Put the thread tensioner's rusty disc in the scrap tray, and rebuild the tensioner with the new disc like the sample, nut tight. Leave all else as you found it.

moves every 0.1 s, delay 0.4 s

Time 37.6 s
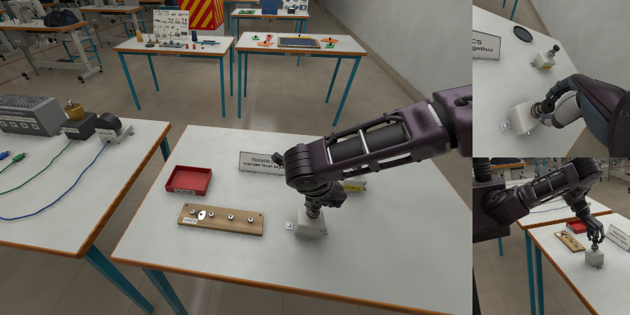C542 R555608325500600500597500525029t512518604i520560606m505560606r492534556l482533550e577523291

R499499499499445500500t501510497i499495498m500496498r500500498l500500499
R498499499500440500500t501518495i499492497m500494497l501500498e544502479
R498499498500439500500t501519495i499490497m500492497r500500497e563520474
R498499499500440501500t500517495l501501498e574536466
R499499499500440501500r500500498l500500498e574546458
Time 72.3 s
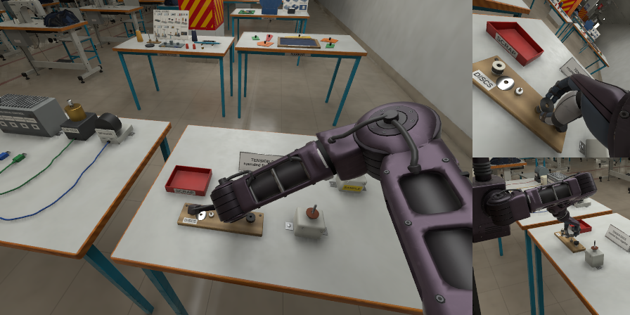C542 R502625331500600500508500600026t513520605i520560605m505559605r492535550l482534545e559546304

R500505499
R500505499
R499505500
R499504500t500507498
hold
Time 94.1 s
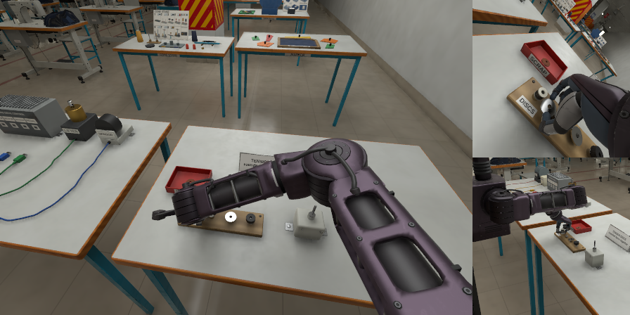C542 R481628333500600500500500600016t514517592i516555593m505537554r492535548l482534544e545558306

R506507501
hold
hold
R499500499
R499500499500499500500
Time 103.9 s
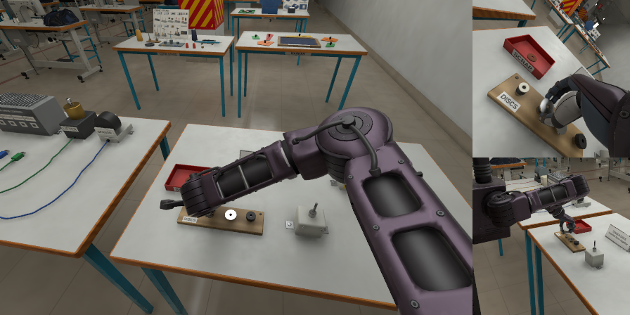C542 R488622333500600500509500600027t513518604i520558605m505558605r492534552l482533547e547548305

R548480493e543475486
R552482493t501506499e544471481
R552482493r500500499e546475477
R551483493i499496499l500500499e549483474
R552483493e553493471
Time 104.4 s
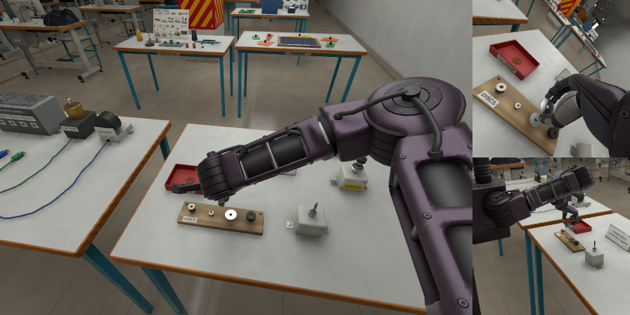C542 R503608331500600500509500600027t513518604i520558605m505558605r492535551l482534546e562534301

R552484493
R552486493
R552491493
R551497493
R543504494e537519467
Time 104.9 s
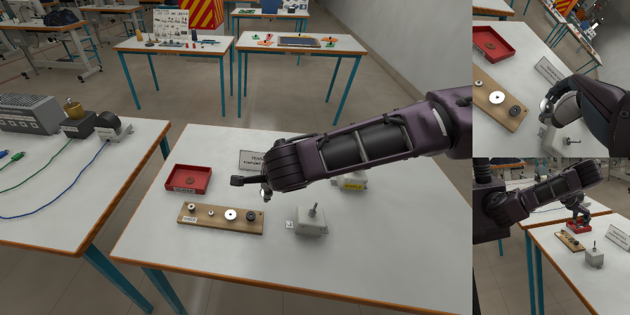C542 R527600328499600500509500600026t513518604i520558605m505558605r492534550l482534545e582527291

R533509495e529525475
R517516497e516522489
R506519499
R499513500
hold
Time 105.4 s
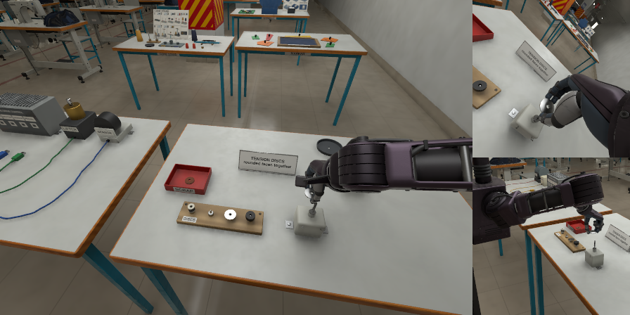C542 R552599325499600500509500600026t513518604i520558605m505558605r492534550l482534545e607534271

R499500499
Rt499507499i499497500
hold
R499500500
R499502501
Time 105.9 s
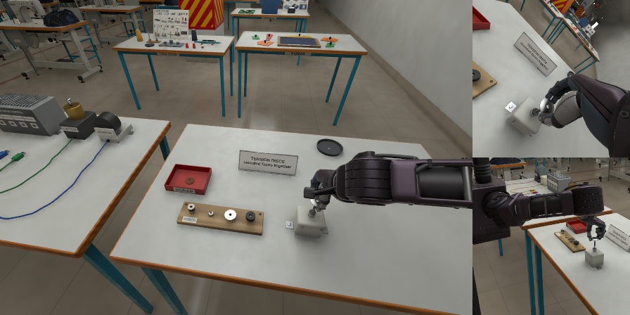C542 R554605325500600500509500600026t513518604i520558605m505558605r492534550l482534545e609538271

R499504500t500505499i500497499m500498500
R499505500l500500501
R499505500
R499505500t501505499r500500501
R499505499
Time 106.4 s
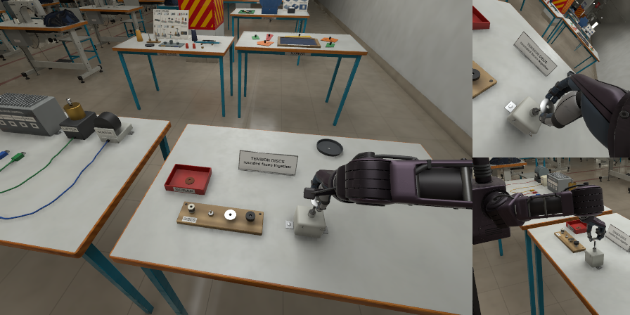C542 R554606325500600500509500600027t512519604i520558606m505558605r492534550l482534545e609539271

R499505499
R499505499
R499505500
R499505500
R499505500
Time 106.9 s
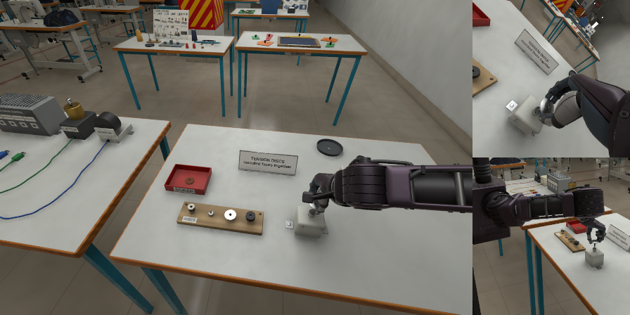C542 R554608325500600500509500600027t513519604i520558605m505558605r492534551l482534546e609540271

R499505499
R499505499
R499505499
R499505500
R499505500e500508501
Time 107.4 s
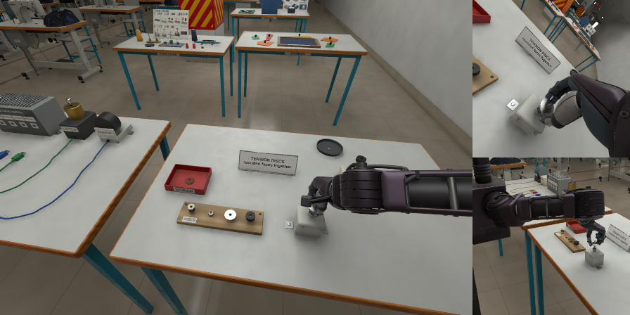C542 R554611325500600500509500600027t513519604i520558605m505558605r492534551l482534546e609542272

R499505499e501510500
R499505499e502509499
R499505499e502506499
hold
R499501500
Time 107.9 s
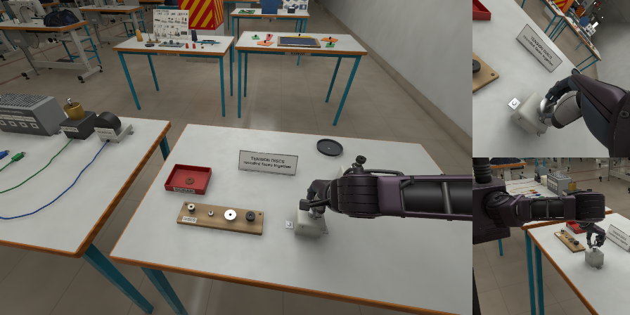C542 R554614325500600500509500600027t513519604i520558605m505558605r492534551l482534546e609545273

hold
hold
hold
Rt500502500i500499500m500499500
Rt500499500i500499500m500499500
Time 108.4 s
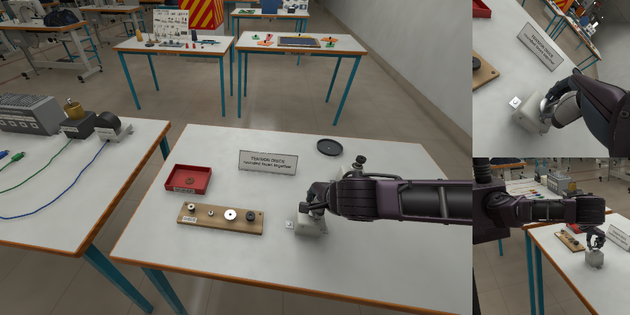C542 R554615325500600500509500600027t513519604i520558605m505558605r492534551l482534546e609547273

Rt500498500i500502500m500502500
R499500499t500496500i500504500m500505500
Rt500496500i500505500
Rt500498500i500504500m500505500r500500501l500500501
Rm500502500r500500502
Rl500500501
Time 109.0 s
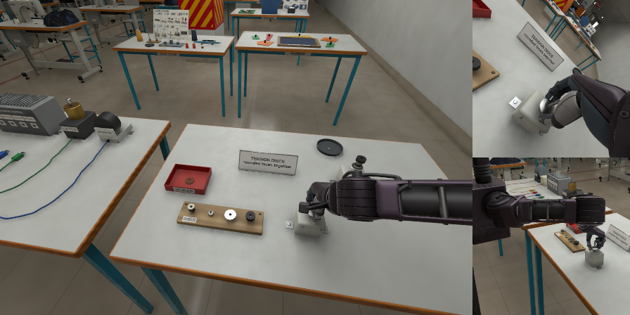C542 R554615325500600500509500600030t513517604i520559605m505559606r492534551l482534546e609547273

R499493500r500500502l500500501
R499482500l500500501
R499474499r500500502l500500501
R499471499l500500501
R498470499r500499502l501499502
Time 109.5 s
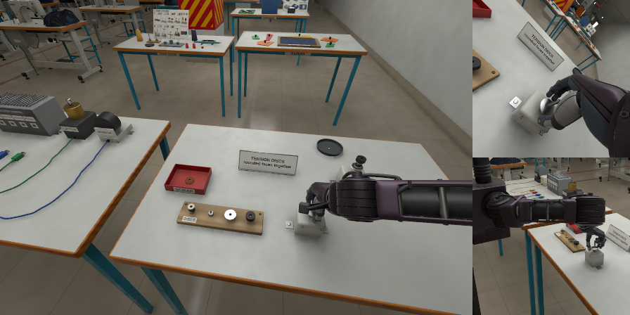C542 R554615325500600500509500600037t513514604i520564605m505565606r492534552l482534547e609547273

R497470500
R489475501t500498500i500502500m500502500e493483503
R474483503
R459493504i500502500
R449501506e462489539
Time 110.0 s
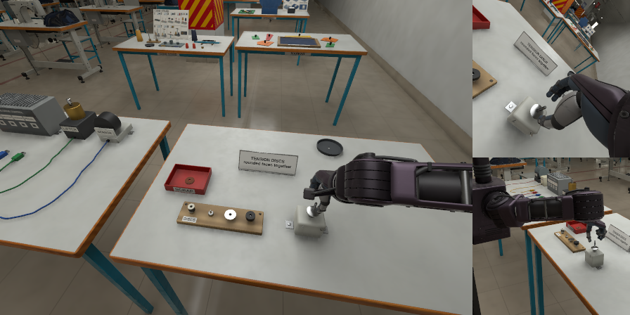C542 R554602325500600500509500600037t513514604i520564605m505565606r492534555l482534549e610540270

R445509506e452486541
R445516505e446491540
R447521505e445493535
R448525505e444502532
R450525505e449511527
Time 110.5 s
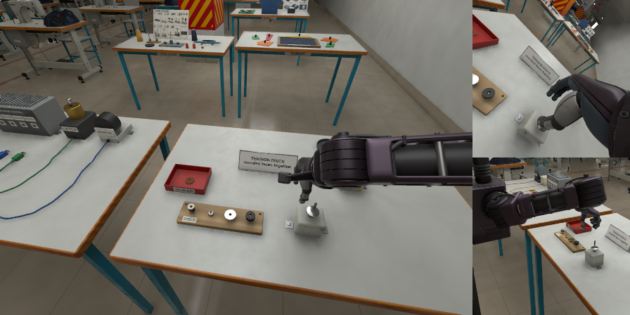C542 R537597327500600500509500600041t513512604i520566605m505566606r492533556l482533550e594533285

R452526504e453518523
R461525503
R473525501
R486524500
R495523500
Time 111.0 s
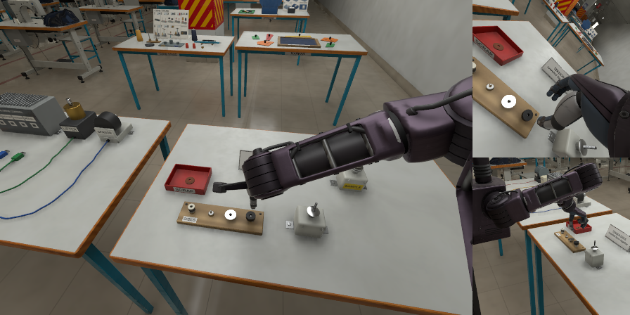C542 R512609330500600500509500600041t513512604i520566605m505566606r492533556l482533550e568535300

R498518500
R499509499
hold
hold
hold
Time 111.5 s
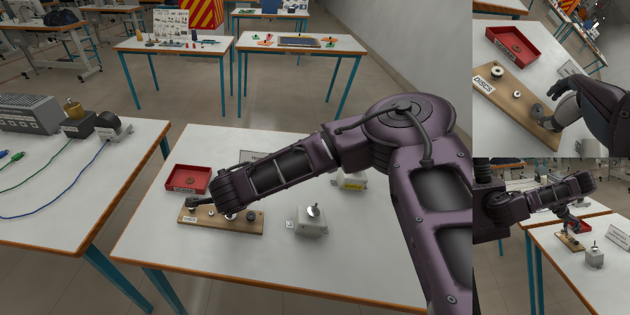C542 R502621331500600500509500600041t513512604i520566605m505566606r492533556l482533550e559544304

R500505500t500502500i500499500m500499500
R500511500t500506500i500497500m500497499r500501499l500500499
R499514499t500501500i500499500m500499500r500501500l500499500
R499512499t500505500i500497500m500497500r500500499
R499507499t500499500i500499500m500499500r500500501l500500501
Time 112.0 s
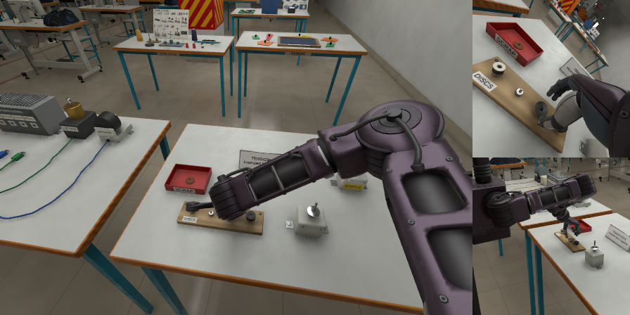C542 R502623331500600500509500600041t513513604i520566605m505566606r492533556l482533550e559545304

hold
Ri500501500m500501500
R499499499t500505500i500495500m500495500
Rt500505500
Rt500505500i500495500
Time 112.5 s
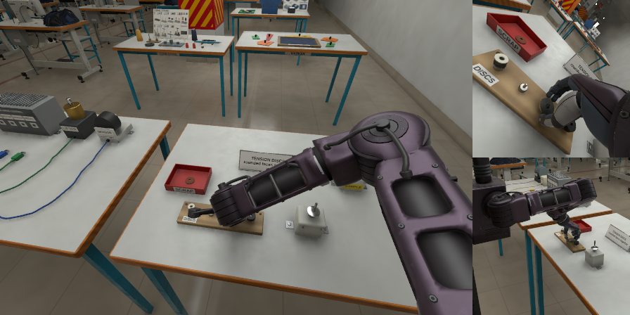C542 R502628331500600500509500600035t513515605i520563605m505563605r492534556l482533550e559549305

Rt500502500i500497500m500495500
Rt500499500i499500500m500497500
Rt500505499i499497499m500498499r500500499l500500499
Rt500508498r500500497l500500498
Rt500507499
Rl500500498
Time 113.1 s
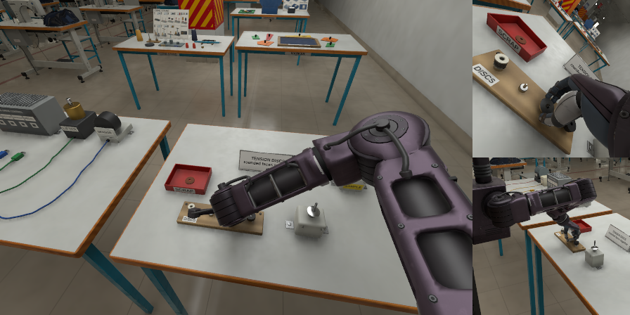C542 R502628331500600500509500600028t513518605i520559606m505558606r492534556l482533550e559549305

Rt501505499r500500498l500500498
hold
hold
R499488499e499489499
R500476499t500505499i500496499m500497499r499501499l500501499e502479497
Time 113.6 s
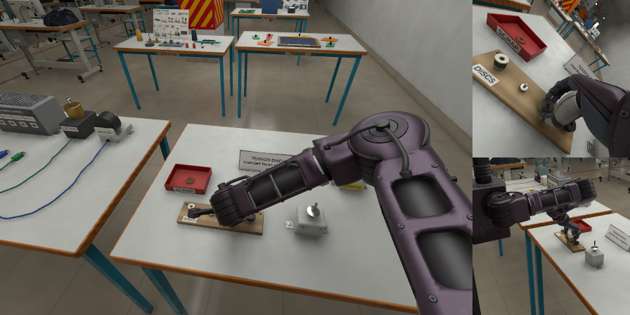C542 R502628331500600500509500600027t512519604i520559605m505559605r492534553l482533548e559549305

R500468499
R502469499
R510469499t500506499i500497500m500498500r500500499
R520472497e520471488
R533474495e531470483
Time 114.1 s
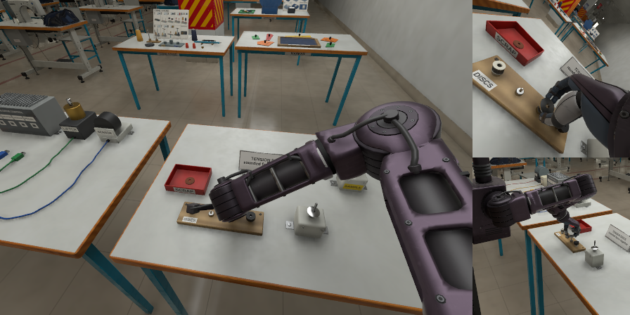C542 R502622331500600500509500600027t513519604i520559605m505558605r492534551l482534546e559545304

R543476494m500497499e541477479
R548477494t501506499i499496499e547484475
R549478494e548486470
R549480494l501500499e547489466
R549483494e546495464
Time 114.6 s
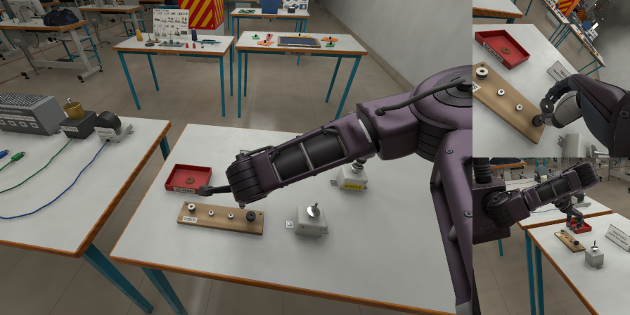C542 R515607329500600500509500600027t512519604i520559606m505559605r491535550l482534546e572531297

R551488494
R550495494
R543502494e539523467
R532509496e529526476
R519515498
